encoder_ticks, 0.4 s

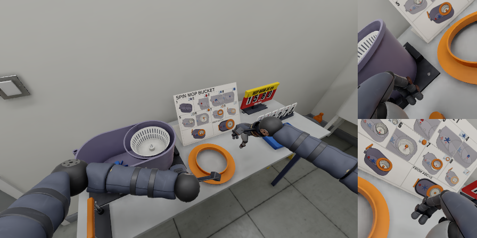R joints 42 61 -50 98 50 -56 32, 578 -351 125, 0 0 -100, 100 5 0, 43, tips 15 17 124, 24 76 126, 6 75 125, -10 40 65, -21 39 59. L joints 63 9 -98 108 25 -99 108, 422 -49 79, 0 0 -100, -99 -15 0, 44, tips 15 -17 124, 24 -76 125, 6 -76 125, -10 -40 66, -22 -39 59. Torso joints 740. Base. Camera 134 -9 674, 76 -8 -65, -11 -99 0
2526,2742,1477,3161,2616,1408,2413,43,15,17,124,24,76,126,6,75,125,-10,40,65,-21,39,59,2761,2149,927,3273,2336,916,3282,44,15,-17,124,24,-76,125,6,-76,125,-10,-40,66,-22,-39,59,740,0,0,2048

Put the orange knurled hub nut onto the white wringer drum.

2525,2742,1477,3160,2615,1409,2413,43,15,18,125,24,76,126,6,75,125,-10,40,65,-21,39,59,2715,2144,876,3201,2282,988,3301,44,15,-17,124,24,-76,125,6,-76,126,-10,-40,66,-21,-39,59,740,0,0,2048
